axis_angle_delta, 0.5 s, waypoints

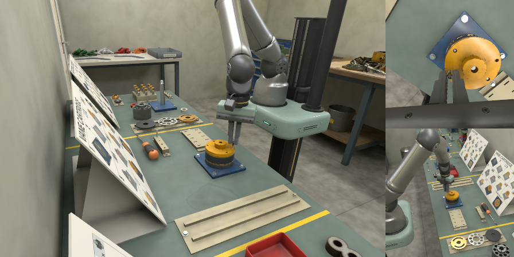R 397 241 95, 0 0 -100, 71 -70 0, 8. Base. Camera 816 794 447, -40 -81 -42, -90 44 2

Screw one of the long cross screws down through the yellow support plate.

position: 0.0 0.0 -1.6; rotation: 0.01 -0.03 1.00 0.5; gripper: 0.0
base: 0.0 0.1 0.0
